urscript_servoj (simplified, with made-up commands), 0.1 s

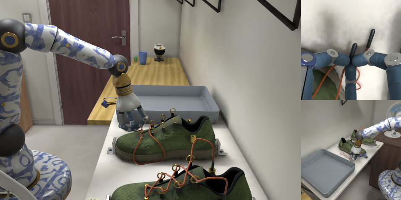R joints 5 8 37 110 -11 52 -19, 445 196 1105, 22 5 -98, 53 83 16, 3, tips 0 -11 133, 8 6 133, -7 4 131. Torso joints 572. Base. Camera 642 -643 1567, -15 92 -37, 99 17 1
servoj([0.0907, 0.1360, 0.6497, 1.9255, -0.1974, 0.9051, -0.3376])
rq_move(249)
set_thumb([0.000, -0.011, 0.133])
set_index([0.008, 0.006, 0.133])
set_middle([-0.007, 0.004, 0.131])
set_torso([0.572])
set_base([0.000, 0.000, 0.0000])

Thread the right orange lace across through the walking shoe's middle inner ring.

servoj([0.1296, 0.1131, 0.6622, 1.9168, -0.1584, 0.9077, -0.5443])
rq_move(255)
set_thumb([0.000, -0.009, 0.132])
set_index([0.006, 0.003, 0.131])
set_base([0.000, 0.000, 0.0001])
